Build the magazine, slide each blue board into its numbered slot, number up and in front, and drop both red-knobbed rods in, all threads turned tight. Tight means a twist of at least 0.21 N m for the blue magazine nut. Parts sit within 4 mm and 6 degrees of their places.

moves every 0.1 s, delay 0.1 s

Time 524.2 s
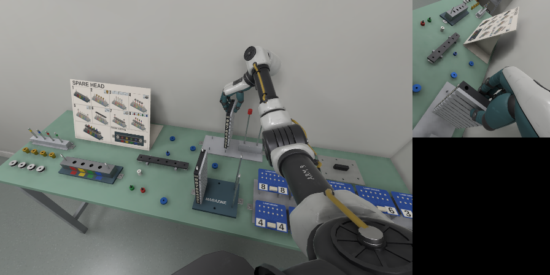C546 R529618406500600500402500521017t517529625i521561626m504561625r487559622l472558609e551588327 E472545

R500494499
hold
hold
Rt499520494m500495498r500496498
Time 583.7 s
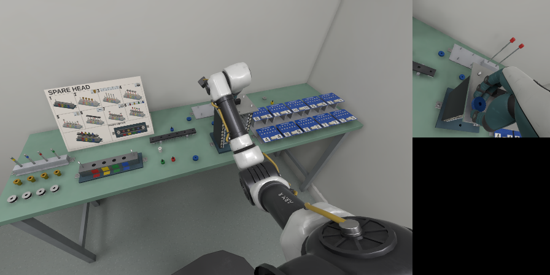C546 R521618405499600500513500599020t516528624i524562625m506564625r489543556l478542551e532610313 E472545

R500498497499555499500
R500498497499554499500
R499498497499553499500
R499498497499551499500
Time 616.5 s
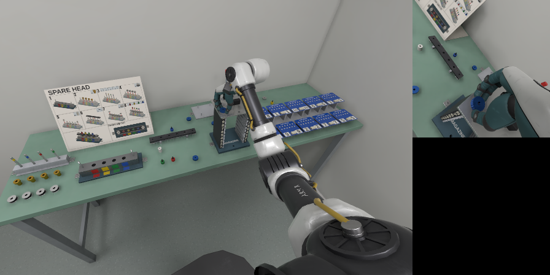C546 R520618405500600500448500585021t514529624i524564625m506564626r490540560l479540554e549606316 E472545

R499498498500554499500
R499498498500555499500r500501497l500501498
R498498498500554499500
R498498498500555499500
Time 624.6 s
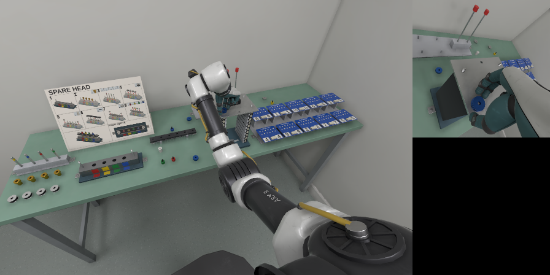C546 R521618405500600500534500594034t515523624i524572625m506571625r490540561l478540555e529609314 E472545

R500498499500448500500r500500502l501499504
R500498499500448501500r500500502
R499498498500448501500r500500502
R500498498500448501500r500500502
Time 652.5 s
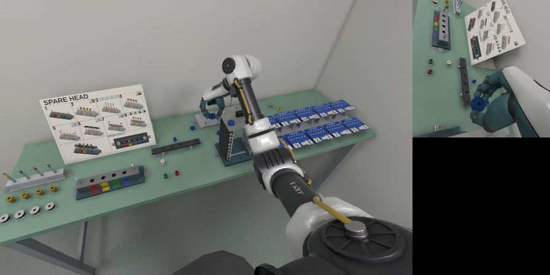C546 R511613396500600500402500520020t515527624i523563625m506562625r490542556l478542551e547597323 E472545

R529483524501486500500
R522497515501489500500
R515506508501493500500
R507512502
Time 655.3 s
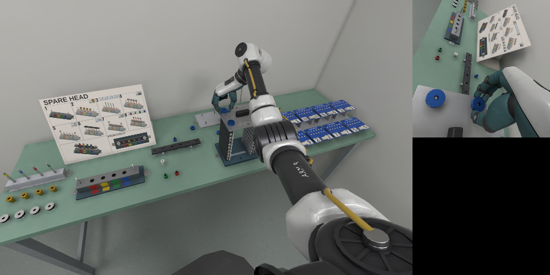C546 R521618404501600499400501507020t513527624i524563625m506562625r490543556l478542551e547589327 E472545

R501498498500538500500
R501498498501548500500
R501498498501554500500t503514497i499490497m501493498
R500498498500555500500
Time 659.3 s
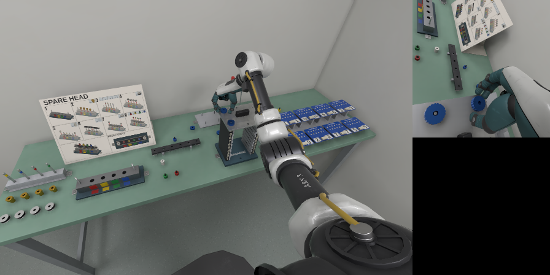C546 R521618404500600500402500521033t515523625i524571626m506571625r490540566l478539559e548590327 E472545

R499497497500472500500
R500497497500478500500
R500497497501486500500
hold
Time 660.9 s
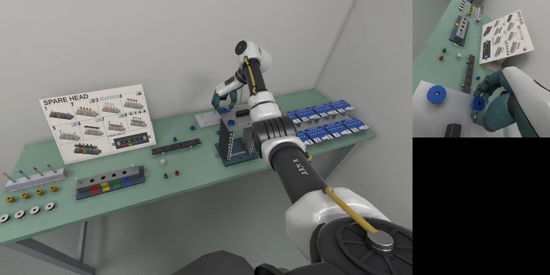C546 R521618404500600500400500507021t513528624i525564626m506564625r490540564l479539557e547587328 E472545

R500498498500541500500t503514496i498491497m500494498r500500497l501501498
R500498498500546500500t504514496i498490497l501500498
R500499498500551500500r500500497l500500498
R499498498500553500500r500500497l500500498
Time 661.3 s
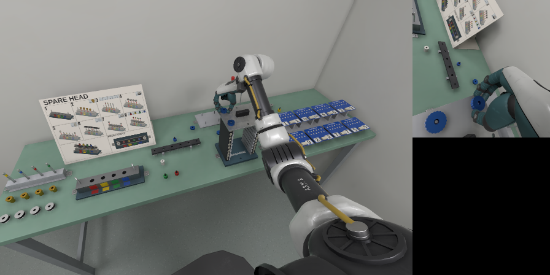C546 R521618404500600499423501564020t514529624i525564626m506564625r490540561l479540555e553602319 E472545

R499498498500554500500
R499498498500554500500r500501497l500501498
R499498498500554500500
R499498498500553499500
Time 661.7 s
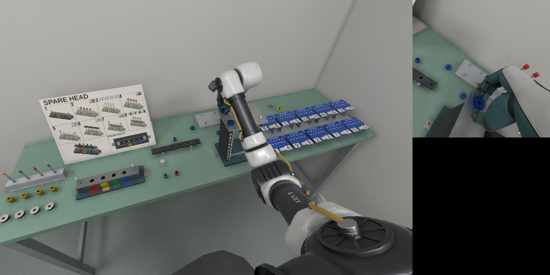C546 R521618404499600500485500599020t514529624i525564626m506564625r490541557l479541552e543610313 E472545

R499498498500554499500r500501499l500501499
R499498499499554499500
R499498499499554499500
R499498499499554499500r499501499
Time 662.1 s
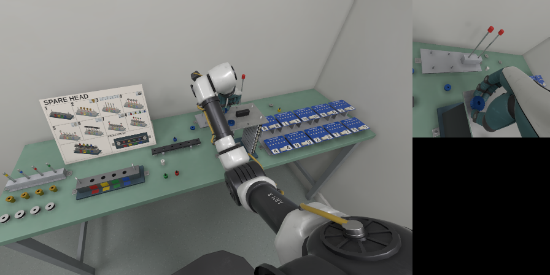C546 R522618404499600500556501583020t514528624i525564626m506563625r490541557l478541551e525607314 E472545

R499498499500552499500
R499498499500544499500
R499498498500532499500
R500497498499518499500
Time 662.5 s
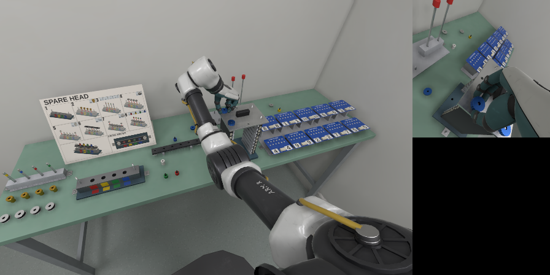C546 R522618404500600501593500537020t514528624i524563626m506563625r490542556l478542551e516596320 E472545

R500497498499507500500
hold
hold
R499498499500496500500t503511498i498494499m500497499r500501500
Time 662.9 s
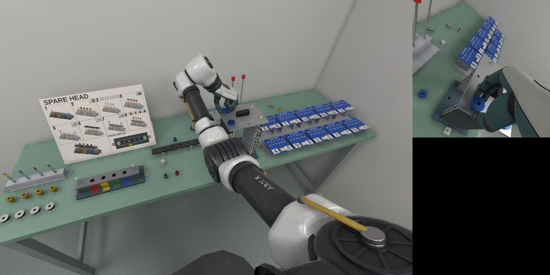C546 R522618403500600500595500531020t514528624i525563626m506563625r490542556l478542551e515594320 E472545

R499498499500491500500t501503500i500498500m500499500r500501500
R500498499500483500500t500499500i500501500m500501500r500499500
R500498499500474500500t499497500i500503500m500503500r500499500
R499499499500463500500t499495499i500506499m500506499
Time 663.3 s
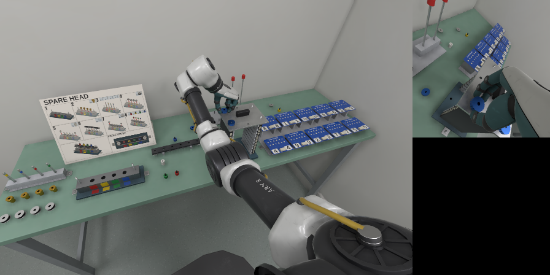C546 R522618404500600500586500551024t515525625i524565626m506564625r490542556l478542551e518599318 E472545

R499499498500454500500t500495499i500507499m500507500r500499504l500498504
R500498498501448500500t501498500l500499503
R500497498501447500500i499502500m500502501r500499507l501498504
R500497498500447500500l501499504
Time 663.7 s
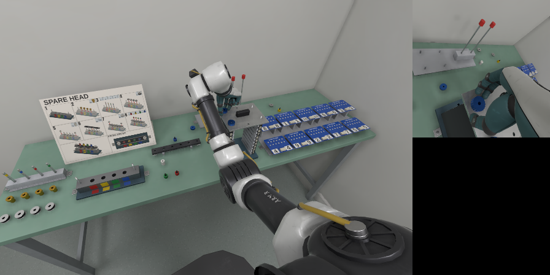C546 R522618404500600500536500593034t515522624i524571625m506571625r490540561l478540555e529610313 E472545

R499498498500447500500t500501500r500500504l501499504
R499498499500447501500r500500502l500500503
R499498499500447501500r500500502
R500498499500447501500
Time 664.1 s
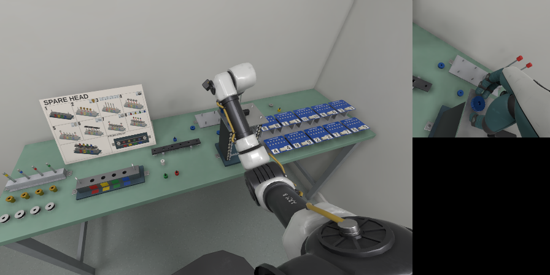C546 R521618404500600500465500594033t515523624i524571625m506571625r490540565l478539559e547609314 E472545

R500499498500448501500
R500498498499447500500
R500498499499449500500
R499497499500453501500
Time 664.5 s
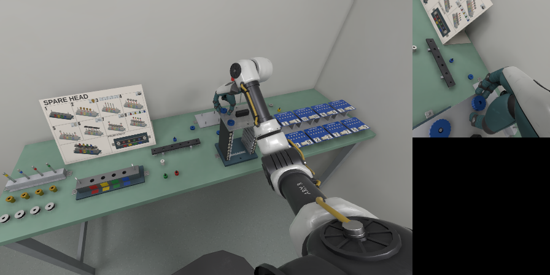C546 R521618404501600499412501548033t515523624i523571625m506571625r490540566l478539559e552599322 E472545

R500497499500457501500
R500497498500463501500
R499497498500470500500
R499498498501475500500
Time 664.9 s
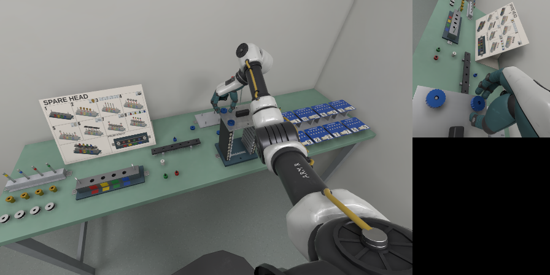C546 R521618404500600499400500497033t515523624i523571625m506571625r490540566l478539559e544583330 E472545

R499498497501483500500
hold
R500498497500498499500
hold
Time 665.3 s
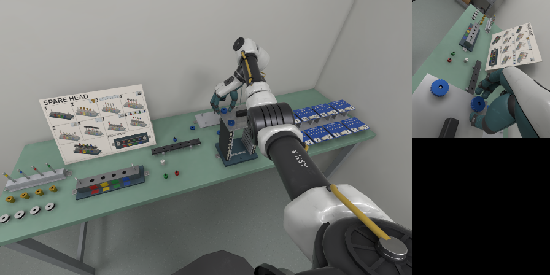C546 R521618403500600500402500482033t515523624i523571625m506571625r490540566l478539559e540575333 E472545

hold
hold
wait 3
R500498496
hold
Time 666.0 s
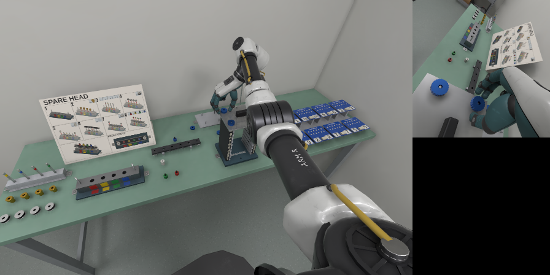C546 R521618404500600500402500482033t515523624i523571625m506571625r490540566l478539559e540575333 E472545

hold
hold
Rt500505500i500495500m500495500
R499498497500501500500
Ri500495500m500495500
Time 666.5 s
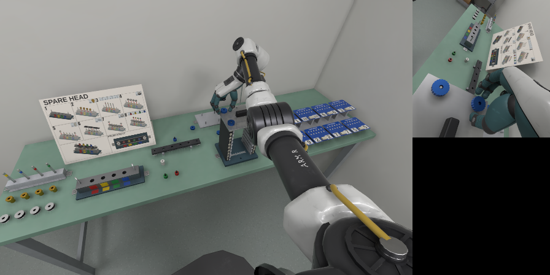C546 R521618403500600499402500482029t515525624i524569625m506568625r490540566l478539559e540575333 E472545

R500498497500502500500t500504500i500495500m500495500
Rt500499500i500495500m500495500
R500498498501503500500t501500500i500499500m500499500
R500499498501511500500t501506499i500498499m500497498
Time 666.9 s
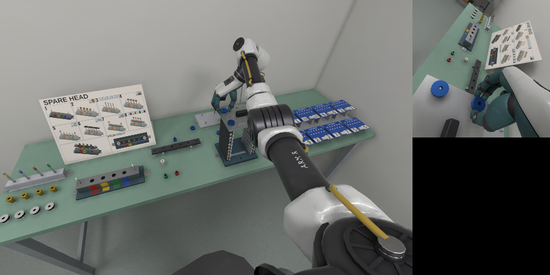C546 R521618403500600499401500484023t515526625i524564626m506564626r490540566l478539559e541577332 E472545

R501499498500521500500t501513497i499496498m500496497r500500497l501500498
R501499497500530500500t501516496i499494498m500494497
R500498497500537500500t502514496i499493498m500493497r500500497l501501497
R499498497500543500500i499492498m500492497r500500497
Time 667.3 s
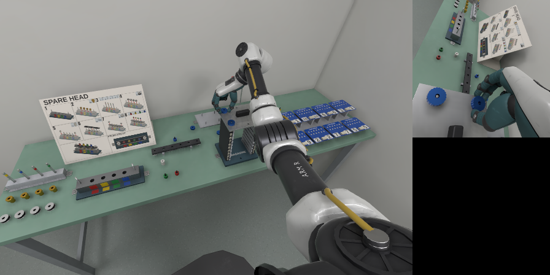C546 R522618403501600500401501515021t514529624i524565625m506565625r490540563l479539557e550593325 E472545

R499498498500548500500m500491497l501501498
R499498498500552500500r500500497l500500498
R499498498500553500500l500500498
R499498498500553500500r500501497l500500498
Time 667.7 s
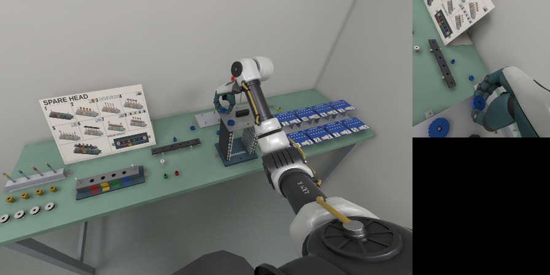C546 R521618403500600499432501573021t514529624i524565625m507565625r490540560l479540555e552606316 E472545

R499498498500554500500
R499498498500554500500r500501498l500501498
R499498498500554499500
R499498498500553499500t503512497r500501498l500501498
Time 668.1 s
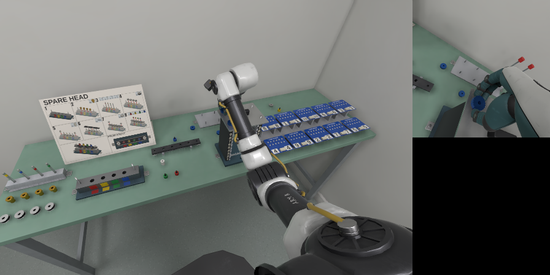C546 R521618403499600500498500600021t515529624i524565625m507565625r490541558l478541552e537611312 E472545

R499498498499554499500
R499498498499554499500
R499498498499554499500r499502499
R499498498499551499500
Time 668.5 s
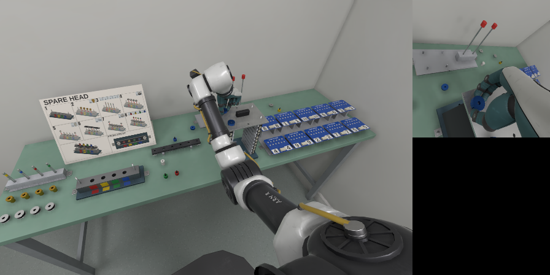C546 R522618403499600500565501576021t516529624i524564625m507564625r490542556l478541551e521604315 E472545

R499498498499541499500
R499497498500529499500
R500497498500516499500
Rt501514496m499494498
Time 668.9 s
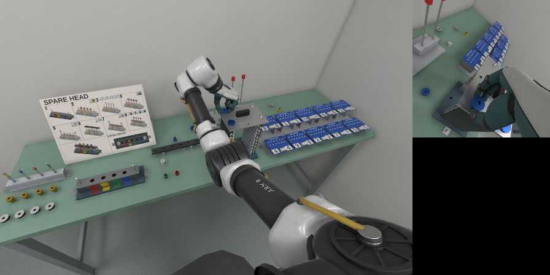C546 R522618403500600500594500534021t516528624i524564625m507564625r490543556l478541551e516595320 E472545

hold
hold
R500498498500496500500t500508498i499496499m500496499
R500498498500491500500t500501500i500499500m501499500
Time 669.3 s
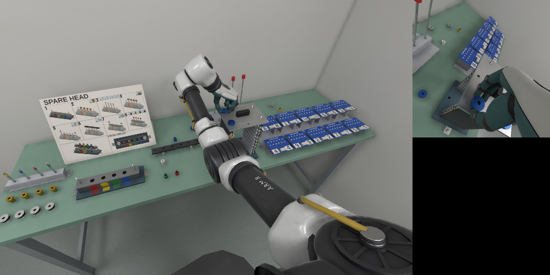C546 R522618403500600500594500533021t516528624i524564625m506564625r490543556l478541551e516595320 E472545

R500498498500482500500t500498500i500502500m501502500
R499498498500474500500t500496500i500504500m500504500
R499498499500463500500t499495500i500506500m500507500r500499501l500499501
R499498499500454500500r500499502
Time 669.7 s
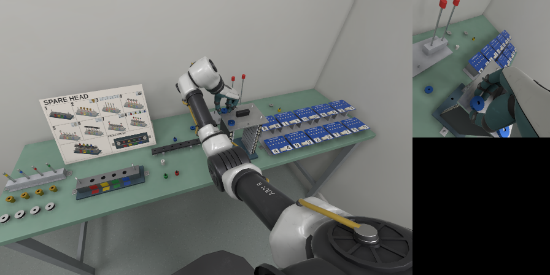C546 R522618403500600499578501562029t516524624i524568625m506568625r490543556l478541551e520602316 E472545

R500498499501449500500t499498500r500498506l501498505
R500498498501447500500t499500500i499500500r500499504l501499504
R500498498500447500500r500498507l501498504
R500498499500447500500l501500504
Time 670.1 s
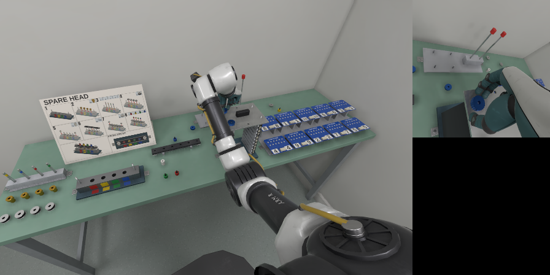C546 R522618403500600500518500598033t515522625i524571626m506571626r490541561l478539556e534611313 E472545

R499498499500447501500r500499504
R499498499500447501500r500500502l500500503
R499498498500448501500
R500498498500448501500l500500501
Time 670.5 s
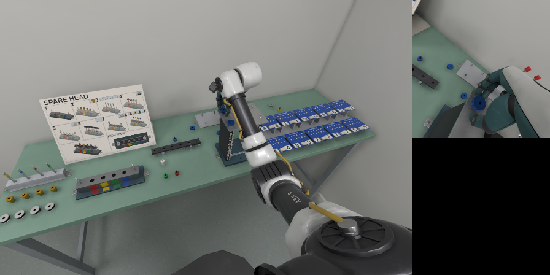C546 R521618403501600500448501585033t515523625i523570626m506571626r490540566l478539559e550607315 E472545

R500498499499448501500
R500497499499448501500
R499497499500452501500
R500497499501457500500
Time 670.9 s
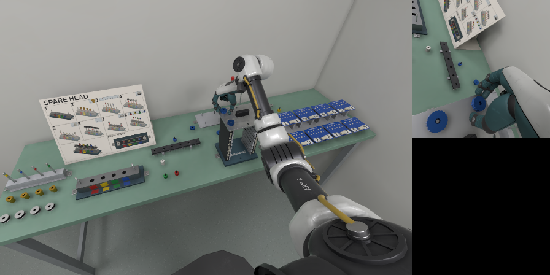C546 R521618403500600499405501532033t515523625i523570626m506571626r490540566l478539560e551595324 E472545

R500498498500462500500
R499497498500469500500
R499497497500475500500
R499497497501485500500
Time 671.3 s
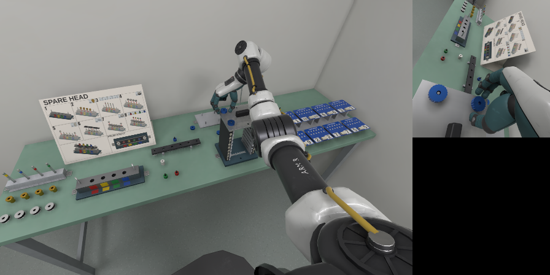C546 R521618403500600499401500488033t515523625i523570626m506571626r490540566l478539560e542579331 E472545

R500498497
hold
R500498498500500500500
hold
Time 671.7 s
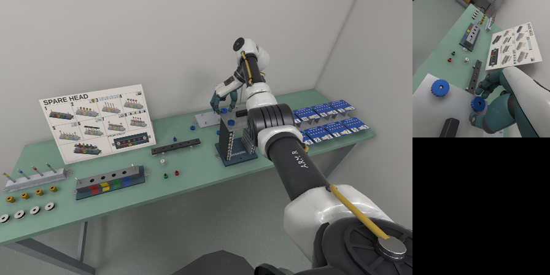C546 R521618403500600500402500482033t515523625i523570626m506571626r490540566l478539560e541576333 E472545

R499498497
Rt500506500i500494500m500495500
hold
R500498497500501500500i500494500m500494500
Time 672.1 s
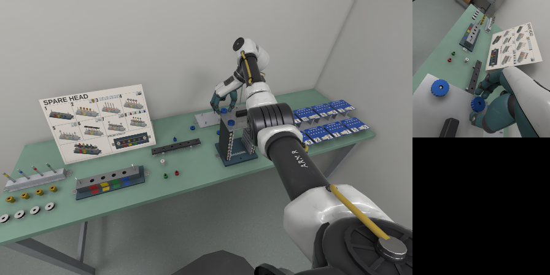C546 R521618403500600500402500482026t515526625i523566626m506568626r490540566l478539560e541576333 E472545

R500498498500502500500t500500499i500494500m500494500
Ri500499500m500497500
Rt500507499i500497499m500498499
R501498498500506499500t501513498i499495498m500497498r500500497l501500497
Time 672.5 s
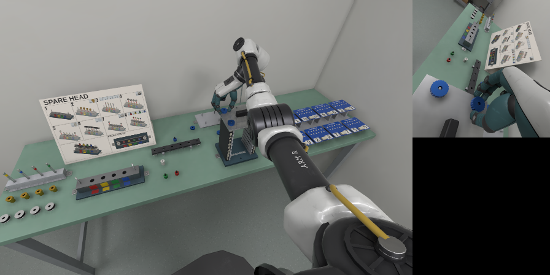C546 R521618404500600500401500484024t515526624i524565626m506565626r490540566l478539560e541576333 E472545

R501498498500516499500t501517496i499492497m499494497
R500498497500525500500t501515496r500500497
R500498497500533500500i498490497m500492497r500500497l501501497
R499498498500539500500t502514496m500492497
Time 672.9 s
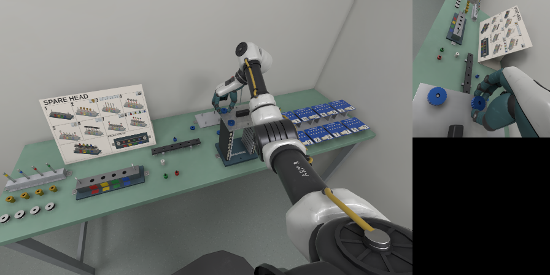C546 R522618403501600499401501514020t514529624i524564625m506565625r490540562l479539556e548590327 E472545

R499498498500545500500r500500497
R499498498501549500500r500501497l500500498
R500498498501552500500
R500498498500554500500r500501497l500500498
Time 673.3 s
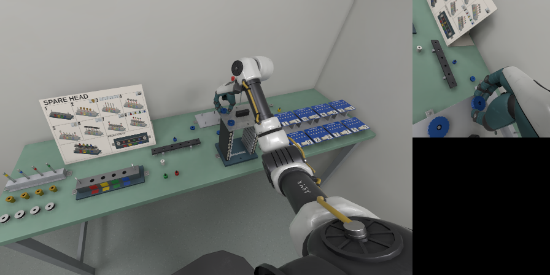C546 R521618403501600500429501571020t514529624i524564625m506565625r490541559l479540553e553604318 E472545

R500498499500554501500
R500498499500553500500
R500498499500553500500r500501499l500501499
R500498499500554499500
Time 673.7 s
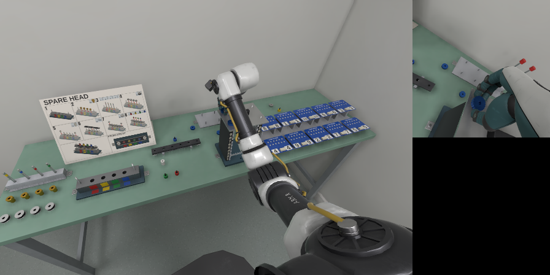C546 R521618403499600499495500600020t515529624i524564625m506565625r490541557l479540552e540611313 E472545

R500498498500554499500
R500498498500554499500t502514496r499501499l500501499
R501498498500553499500
R501498498500553499500
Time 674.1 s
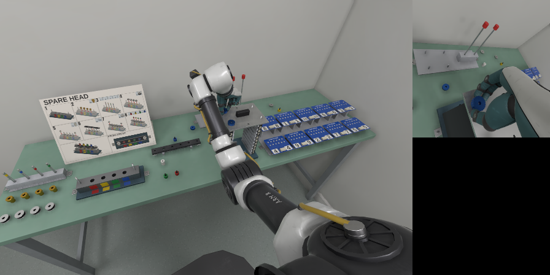C546 R521618403499600500563501578020t515529624i524564625m506564625r490542556l478542551e524606314 E472545

R501497498500547499500
R500497498500538499500
R501497498500524499500
hold
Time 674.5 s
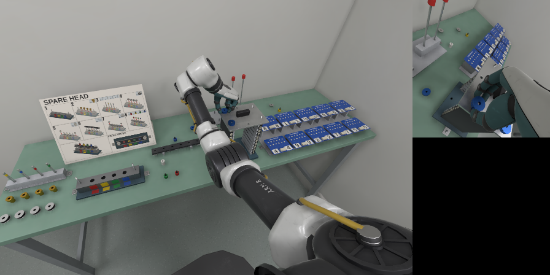C546 R522618403500600500594500535021t515528624i524564625m506564625r489542556l478542551e516595320 E472545

R501498497500502500500
hold
hold
R500497498500496500500t501510498i499494499m500496499
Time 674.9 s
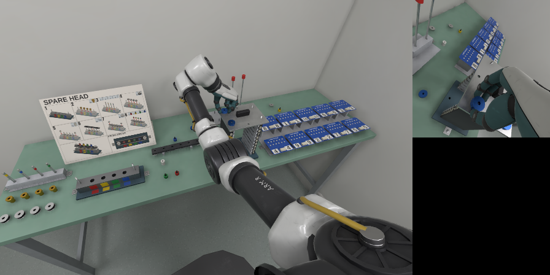C546 R522618403500600500595500533021t516528624i524564625m506563625r489542556l478542551e516595320 E472545

R500497498500491500500t500502500i500499500m500499500
R500498498500482500500t500498500i500501500m500502500
R500498498500474500500t500497500i500503500m500504500
R500498499500463501500t499495500i500506500m500506500r500500501l500500501
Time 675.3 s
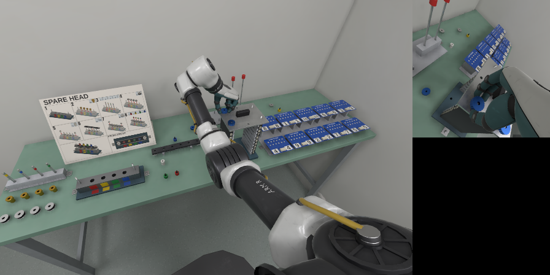C546 R522618403500600500585500552025t516526625i524566626m506565625r489542556l478542551e518600317 E472545

R500498499500454501500t499496500i499506500m500505500r500500503l500498504
R500499499501448500500t499498500i500504500r500499504l500499503
R499498498501448500500i500501500r500498507l501498505
R499498499501448500500l501500503
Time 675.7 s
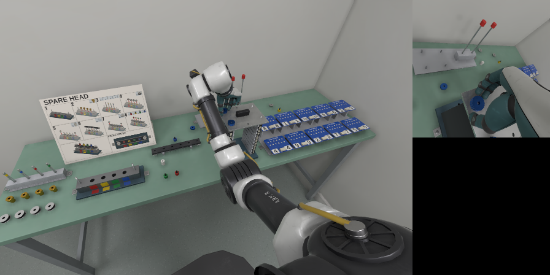C546 R522618403500600500535500594033t515523625i524571626m506570625r490541560l478540555e530610313 E472545

R499497499500448500500r500500504l500501503
R499498499500448500500r500500502l500500502
R499497498500447501500r500500502
R500498498500447501500
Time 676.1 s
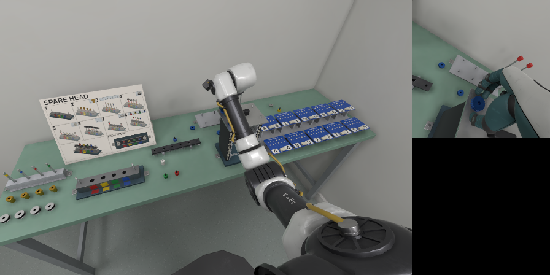C546 R521618403501600500464501593033t515523625i524571626m506570625r490540565l478540558e547609314 E472545

R500498499500448501500l501500501
R500498499500448501500l501500501
R499497499500449501500
R499497499500452501500l500499501
